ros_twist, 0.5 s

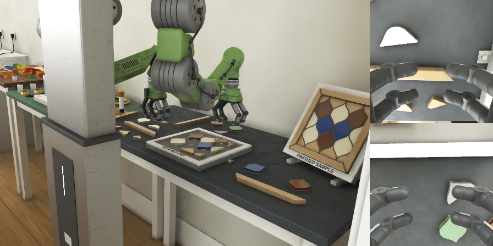R 490 -51 60, 0 -1 -100, -2 100 -1, 47, tips 19 -32 131, 18 31 131, -18 32 131, -18 -32 131. L 289 166 60, 0 0 -100, -1 -100 0, 32, tips 19 24 131, 18 -24 131, -18 -23 131, -18 23 131. Base. Camera -559 -920 463, 65 70 -29, 74 -68 3

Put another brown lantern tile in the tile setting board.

right_twist: {linear: {x: 0.110, y: 0.196, z: -0.012}, angular: {x: 0.00, y: 0.00, z: 0.00}}
right_gripper: {position: 0.047}
right_thumb: {thumb_x: 0.000, thumb_y: 0.000, thumb_z: 0.000}
right_index: {index_x: 0.000, index_y: 0.000, index_z: 0.000}
right_middle: {middle_x: 0.000, middle_y: 0.000, middle_z: 0.000}
right_ring: {ring_x: 0.000, ring_y: 0.000, ring_z: 0.000}
left_twist: {linear: {x: 0.000, y: 0.001, z: 0.000}, angular: {x: 0.00, y: 0.00, z: 0.00}}
left_gripper: {position: 0.032}
left_thumb: {thumb_x: 0.000, thumb_y: 0.000, thumb_z: 0.000}
left_index: {index_x: 0.000, index_y: 0.000, index_z: 0.000}
left_middle: {middle_x: 0.000, middle_y: 0.000, middle_z: 0.000}
left_ring: {ring_x: 0.000, ring_y: 0.000, ring_z: 0.000}
cmd_vel: {linear: {x: 0.000, y: 0.000}, angular: {z: 0.000}}
